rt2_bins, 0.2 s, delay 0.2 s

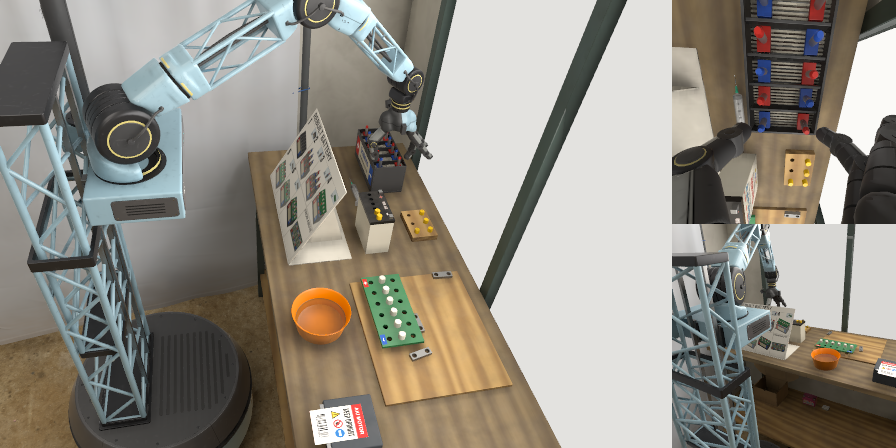R 815 291 150, 0 0 -100, 100 0 0, 89, tips 0 -57 176, 30 123 158, 0 55 178, -30 120 161. Base. Camera 257 -1061 1168, 20 70 -68, 98 -21 8

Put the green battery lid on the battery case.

0 128 128 129 128 128 128 108 128 128 128 128 128 128 128 128 128 128 128 128 128 128 128
